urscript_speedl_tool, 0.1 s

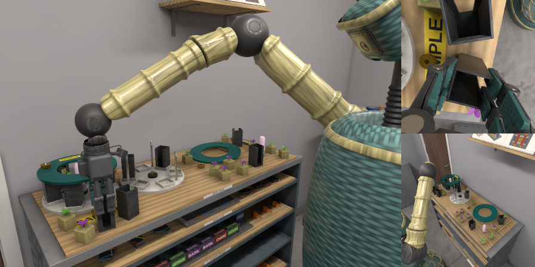R -269 393 682, 0 100 0, 51 0 -86, 44. Base. Camera 1362, 0 28 96, 100 0 0

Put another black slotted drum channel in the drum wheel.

speedl(in_tool([0.000, -0.002, -0.105, 0.00, 0.00, 0.00]), a=5)
rq_move(169)
set_base([0.000, 0.000, 0.00])
